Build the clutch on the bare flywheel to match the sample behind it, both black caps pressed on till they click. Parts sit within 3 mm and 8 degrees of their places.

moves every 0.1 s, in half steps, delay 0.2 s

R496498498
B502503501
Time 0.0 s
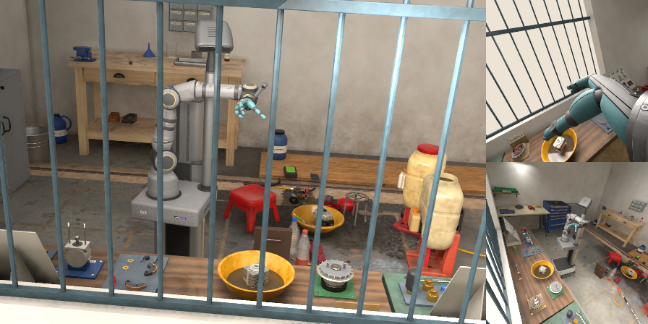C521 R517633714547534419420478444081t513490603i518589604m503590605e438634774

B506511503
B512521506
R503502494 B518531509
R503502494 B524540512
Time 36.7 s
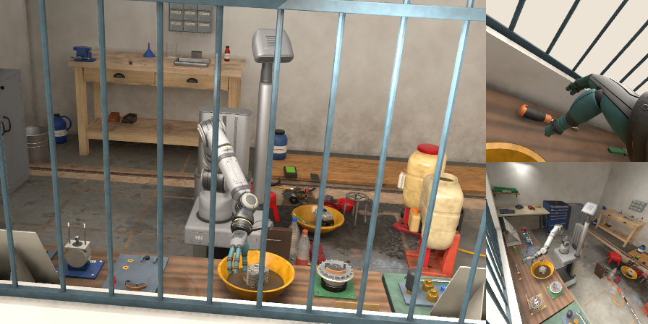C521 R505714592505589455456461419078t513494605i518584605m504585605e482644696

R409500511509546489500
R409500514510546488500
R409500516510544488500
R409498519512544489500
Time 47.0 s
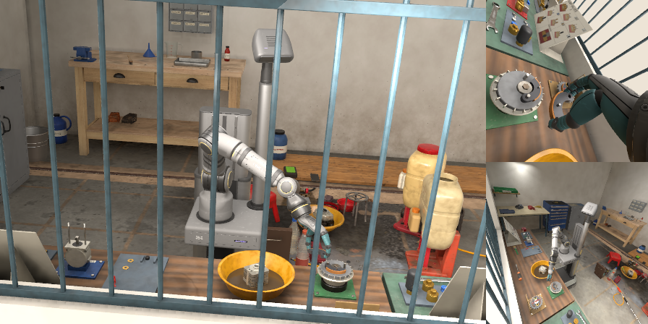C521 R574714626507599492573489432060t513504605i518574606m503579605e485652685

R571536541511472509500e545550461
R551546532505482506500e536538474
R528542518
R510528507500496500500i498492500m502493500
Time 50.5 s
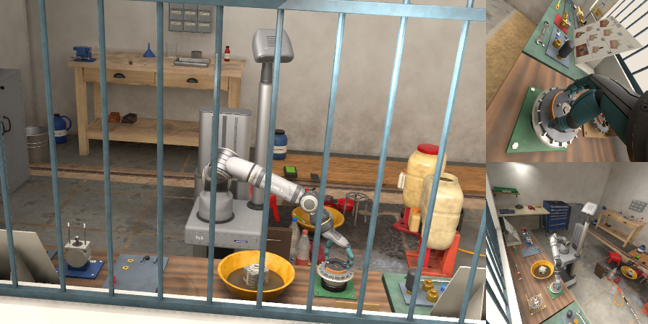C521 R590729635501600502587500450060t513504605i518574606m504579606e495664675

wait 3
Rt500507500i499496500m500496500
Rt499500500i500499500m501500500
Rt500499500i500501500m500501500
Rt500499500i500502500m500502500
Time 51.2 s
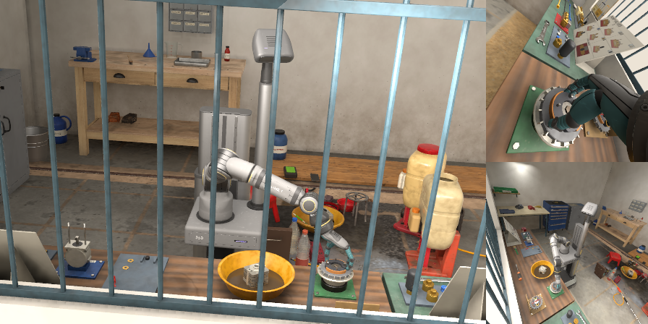C521 R590730635501600502587500450061t513503605i518575606m503580606e495664675

Rt500498500i500502500m500502500
Rt500497500i500503500m500503500
Rt500493500i499507500m500504500
Rm500502500
hold
Rt499498500
hold
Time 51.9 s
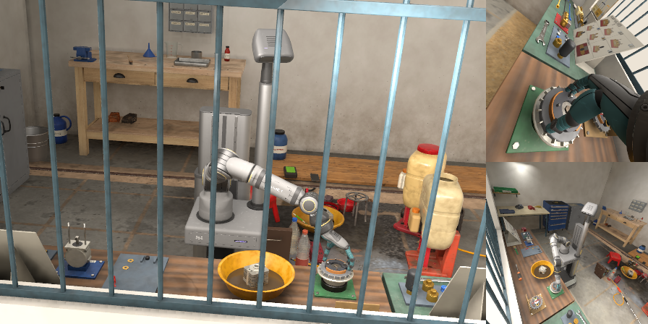C521 R589730635501600502587500450077t513495605i517584606m503584606e495664675

Ri501501500
R499492501
R499482501
R494466500
R490454498
R485452498
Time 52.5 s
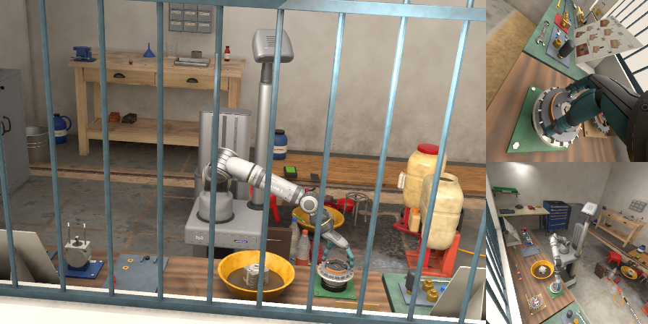C521 R590729635501600501587500450078t513494605i518585606m503584606e495664676

R482462498
R484474501
hold
hold
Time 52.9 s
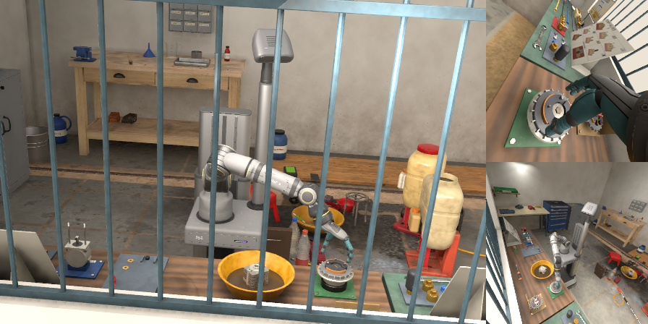C521 R587721635501600501587500450078t513494605i518585606m503584606e492661677

hold
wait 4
R492488497t500505500i500497500m500495500
R483476494499502499500t500511500i500492500m500490500
R458468487497512497500t500511500i500491500m500489500
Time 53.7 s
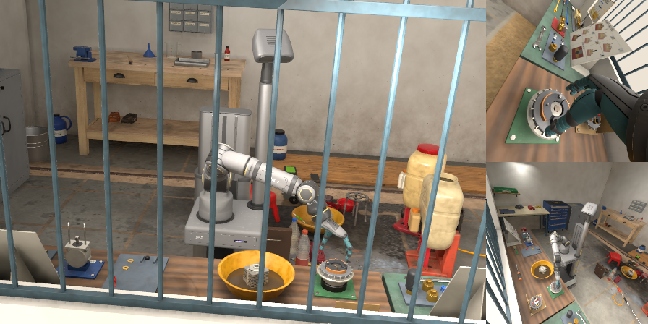C521 R587720635501600502587500450078t513494605i518585606m503584606e491661677

R434468479495520494500t500510499i500491499m500489499
R420474476492532491500t500510500i500491500m500488500e449452545
R416486477490538490500t500512500i500490500m500488500
R419494480490544490500t500511500i500489500m500488500
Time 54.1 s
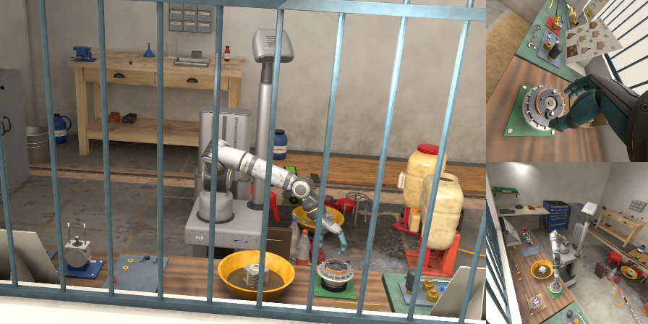C521 R579715632504600499583496444052t513507604i518573606m503571605e484655682

R419498480490544490500t500510500i500488500m500495500
R420498482489544488500t500503500i500493500m500496500
R420500482489544488500t500503500i500496500
R420500482489544488500t500503499i500496499m500497499
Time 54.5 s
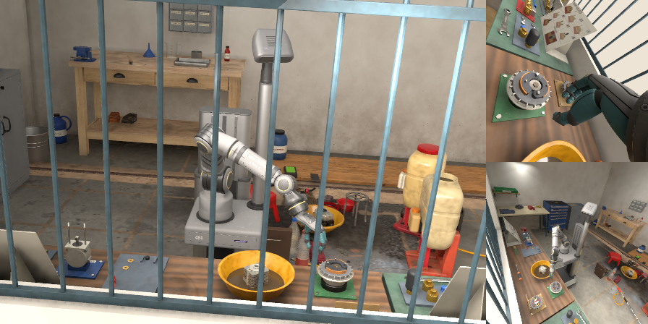C521 R565714628509599491565487425027t513520605i518559606m503559605e482644696

R420500482490544490500t500502500i500499500m500499500
R423498484490540490500
R427498486492538488500i500501500
R427498486492538488500
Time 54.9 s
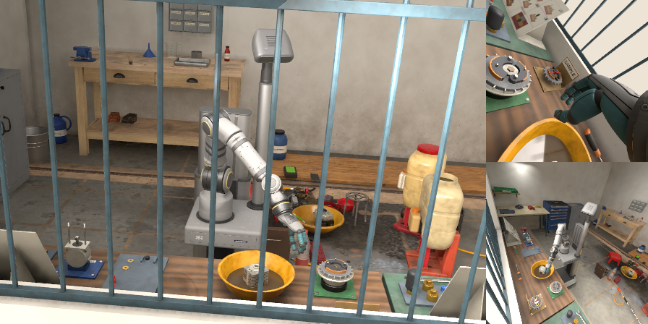C521 R553714625512598483545479413021t513522604i518556605m503557605e486638707

R424498486492540488500
R416500486490542490500
R410500485490544490500
R403500487492546488500
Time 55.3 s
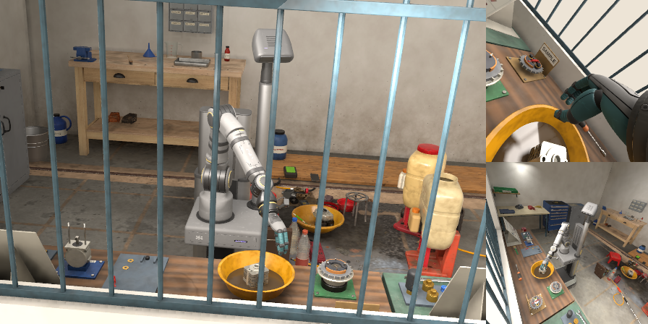C521 R540714622514596475522472406022t513522605i518557605m503557605e490636715

R400500486492546488500
R396500488493546490500
R393502488493546490500
R390500490495548491500
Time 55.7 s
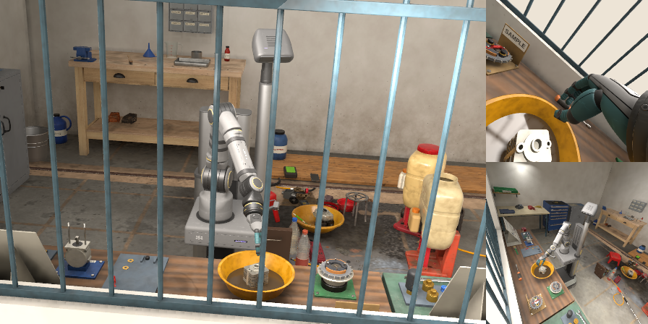C521 R521714619512593465490466406022t513522605i518557605m503557605e490635720

R386500492496548493500
R381500493497548494500
R374502494500548494500
R370502495503548494500
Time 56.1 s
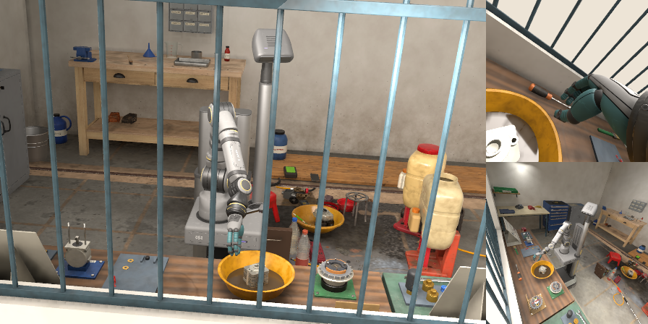C521 R502713617506591460462465414022t513522605i518557605m503557605e489635721

R367500498504546496500
R366498499507546496500
R363498502510544496500
R361498503513542496500
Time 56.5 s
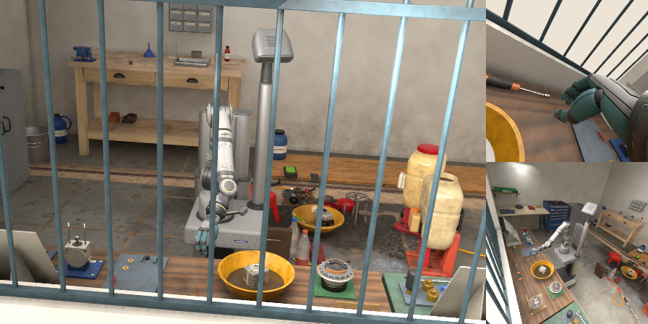C521 R479714616498592461438468428022t513522605i518557605m503557605e486635719

R361500506514540495500
R362500508519538494500
R362500511520536492500e457512469
R364508512522534491500e449516466
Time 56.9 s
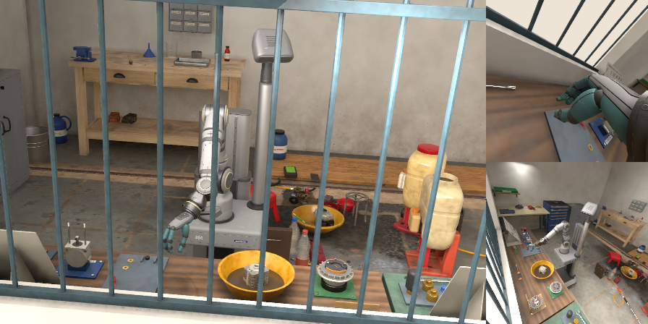C521 R454714617492595469421475444022t513522605i518557605m503557605e482636715

R366520515522532491500e442522461
R372540515523528490500
R379560517522526488500
R396580515522524488500
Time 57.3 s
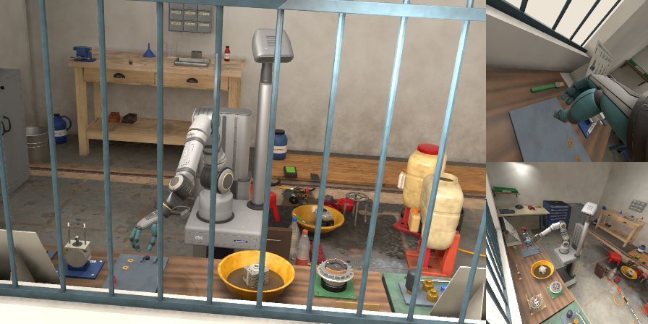C521 R430716620492598484410486459022t513522605i518557605m503557605e472640707

R415594514519520488500
R446596509514512492500
R469584507507506496500
R489560502
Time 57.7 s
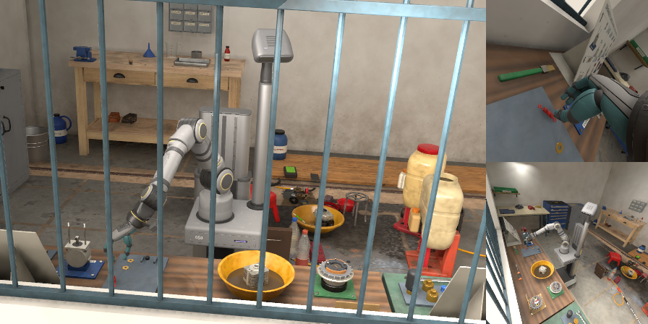C521 R414728622498600497405497470022t513522605i518557605m503557605e464646700

R496536501500502500500
hold
hold
hold
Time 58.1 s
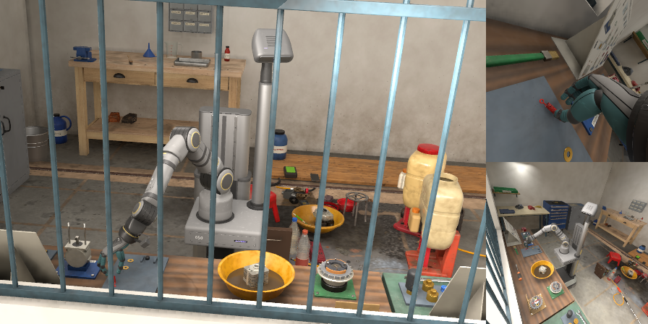C521 R410741623500600500404500473022t513522605i518557605m503557605e460652695

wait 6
R501500499
hold
hold
hold
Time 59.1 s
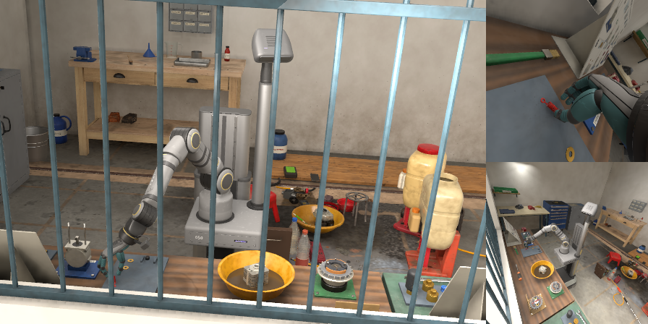C521 R411741623500600500404500473022t513522605i518557605m503557605e460652695

R501510499
R503522497
R503528497
R501528499
R501518499
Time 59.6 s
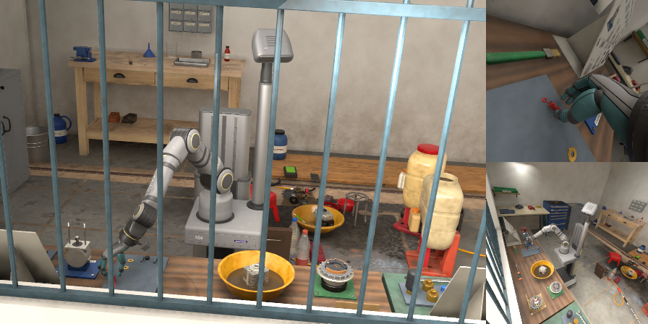C521 R411743623500600500404500473022t513522605i518557605m503557605e459653693

hold
R500502500
hold
hold
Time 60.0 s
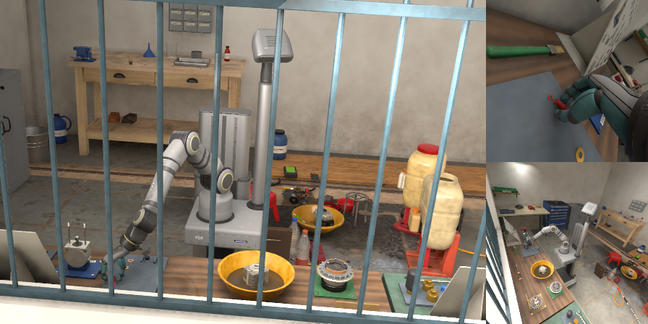C521 R411746623500600500404500473022t513522605i518557605m503557605e459654692

Rt500505500i500495500m500495500
hold
Rt500506500i500494500m500494500
Rt500506500i500494500m500494500
Rt500506500i500494500m500494500
Rt500507500i500494500m500494500
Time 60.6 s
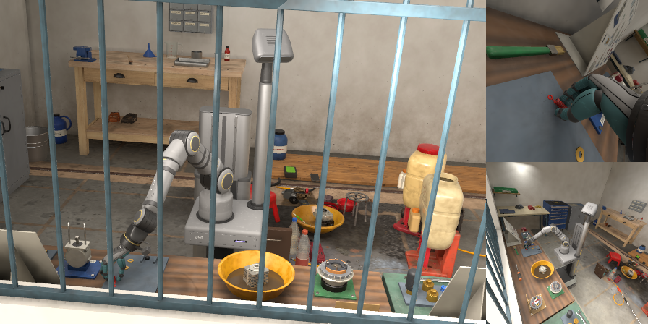C521 R411746623500600500404500473013t512526605i518551606m503551606e459654692

Rt500505498i500498499m500499499
Rt501509497i499496498m500498498
Rt501513495i499494497m501497498
Rt501514495i499493497
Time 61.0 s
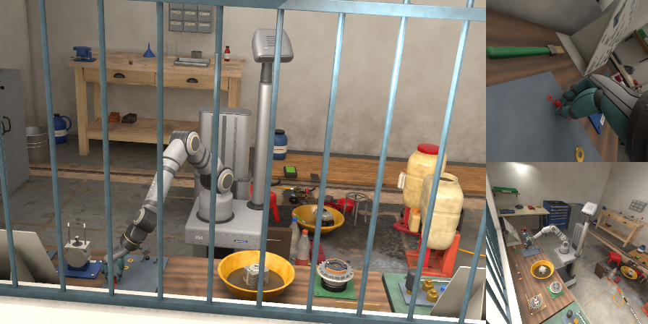C521 R411746623500600500404500473008t512527606i518548606m503548606e459654692

Rt501513496
Rm500496498
Ri500492497
hold
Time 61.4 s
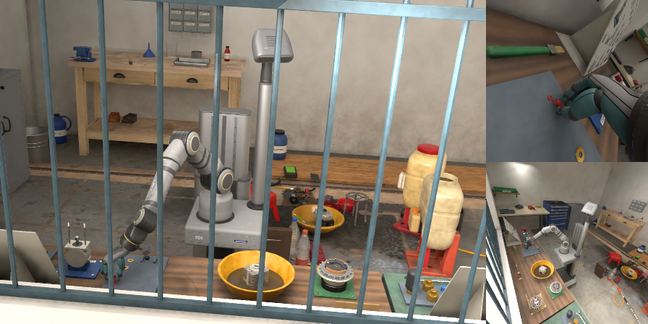C521 R411746623500600500404500473007t513529605i518548605m504548606e459654692

hold
R499492501
R500480500e497492511
R503456497500498500500
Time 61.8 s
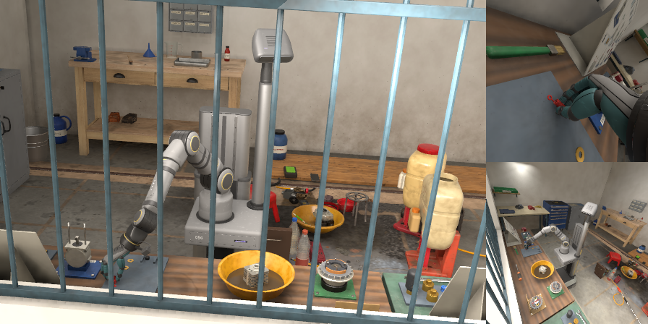C521 R411746623500600500404500473007t513528605i518548605m504548605e459654692

R509436495499494501500
R523416487497484503500
R540406479496472504500
R556408470493462504500
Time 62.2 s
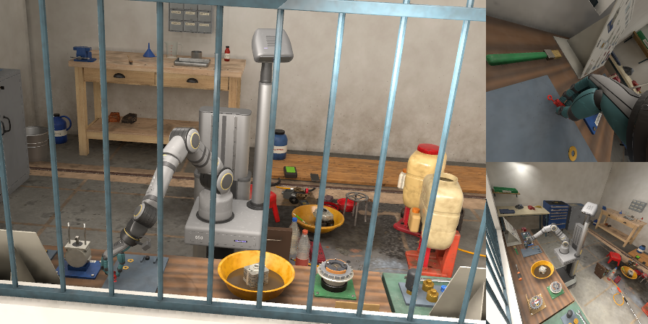C521 R412738622500600499404500471007t513529605i518548605m504548605e461650697

R569418466491458505500
R581432460491456505500
R589442458493454507500
R595456455493454507500
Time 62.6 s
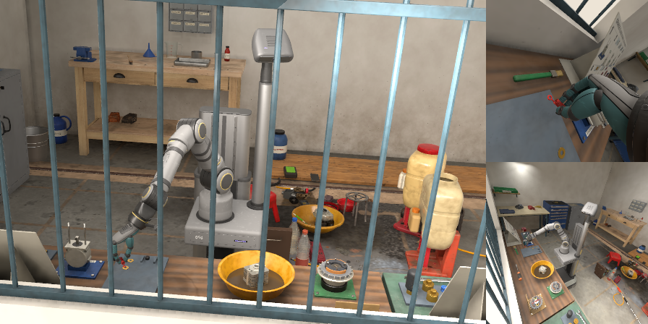C521 R422722617497600495413495450007t513529605i518548605m504548605e467643703

R599466457493454507500
R603480458493454504500
R606488459493454504500e511496506
R607496463493454504500
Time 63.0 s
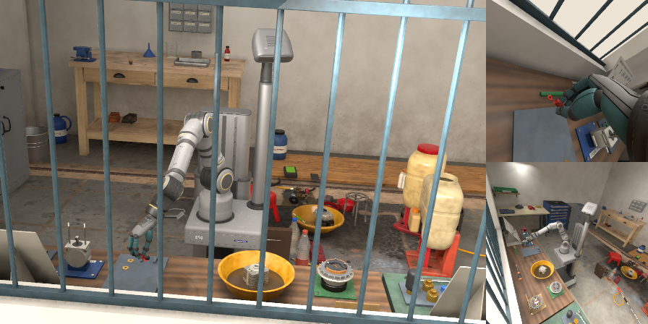C521 R437715610495599490428489431007t513529605i518548605m504548605e471641706

R606498467493454504500
R606498470493454504500
R606500473496454504500
R606500476496454504500
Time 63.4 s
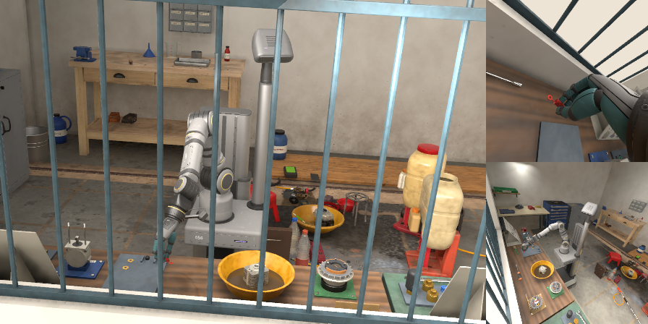C521 R456714604496599484451484414007t513529605i518548605m504548605e473640706

R605500481496454504500
R605500484496454504500
R604500488498454504500
R604500491498454504500
